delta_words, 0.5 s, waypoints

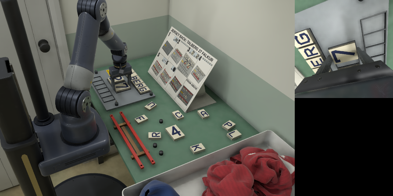R -141 891 1266, 0 100 0, -90 0 -44, 79. Base. Camera 925, 0 61 79, 100 0 0

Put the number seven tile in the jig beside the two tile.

R right 0 tipaway 0 open 15 B500500500
